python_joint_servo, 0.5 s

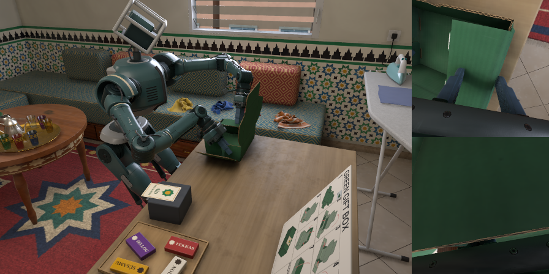R joints 63 36 -74 116 -153 88 -105, 527 -123 42, 70 -5 -71, 6 100 -1, 2. L joints 92 37 -90 91 103 -74 54, 501 92 85, 1 -35 -94, 0 94 -35, 53. Torso joints 289. Base. Camera 893 -1221 725, -35 81 -47, 92 39 -2
right.servo_j([1.105, 0.629, -1.293, 2.018, -2.675, 1.541, -1.824])
right.gripper.move(0.002)
left.servo_j([1.609, 0.638, -1.576, 1.595, 1.804, -1.296, 0.935])
left.gripper.move(0.053)
torso.move(0.289)
base.move(0.000, 0.000, 0.000)

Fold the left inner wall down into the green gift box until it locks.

right.servo_j([1.095, 0.629, -1.303, 2.014, -2.691, 1.523, -1.823])
right.gripper.move(0.000)
left.servo_j([1.663, 0.587, -1.677, 1.675, 1.604, -1.276, 1.079])
left.gripper.move(0.047)
torso.move(0.291)
base.move(0.000, 0.000, -0.001)
